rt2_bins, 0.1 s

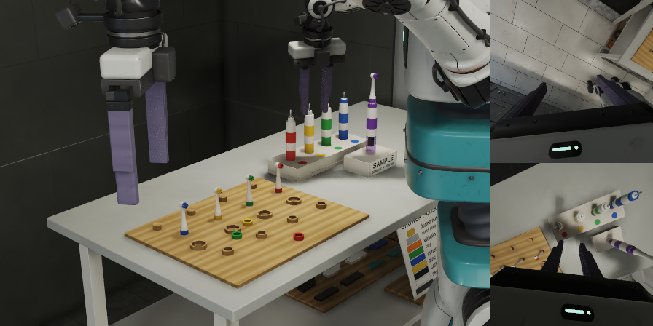R 342 -551 181, 4 -11 -99, -90 -43 1, 40. L 470 422 392, 0 0 -100, 0 -100 0, 128. Base. Camera 178 1340 769, 16 -92 -36, -99 -17 -2

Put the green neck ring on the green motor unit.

0 134 146 123 128 128 128 175 128 128 128 128 128 128 0 128 128 128
